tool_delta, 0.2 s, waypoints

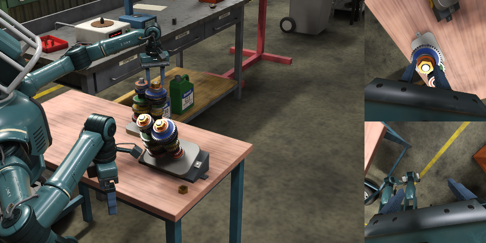R -214 761 1033, -1 100 0, 32 0 -95, 110. L -123 749 1772, 0 100 0, -98 0 -21, 43. Base. Camera 985, -1 46 89, 100 2 0

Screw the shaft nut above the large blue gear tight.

R500500500 L501501500500500444500 B500500500
